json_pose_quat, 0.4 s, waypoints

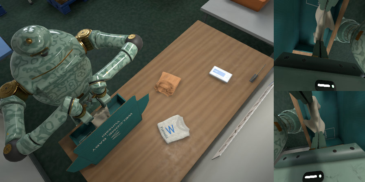R 409 -53 240, 0 13 -99, 100 0 0, 2. L 402 49 240, 0 -13 -99, -100 1 0, 2. Base. Camera 876 -59 1128, -39 29 -87, 71 70 -9
{"right": {"position": [0.409, -0.053, 0.240], "rotation": [0.043, -0.704, -0.708, -0.047], "gripper": 0.002}, "left": {"position": [0.402, 0.049, 0.240], "rotation": [0.046, 0.703, -0.708, 0.047], "gripper": 0.002}, "base": [0.000, 0.000, 0.000]}

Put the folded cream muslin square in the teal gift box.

{"right": {"position": [0.409, -0.052, 0.240], "rotation": [0.041, -0.705, -0.706, -0.046], "gripper": 0.000}, "left": {"position": [0.401, 0.051, 0.240], "rotation": [0.045, 0.702, -0.710, 0.046], "gripper": 0.000}, "base": [0.000, -0.017, 0.000]}
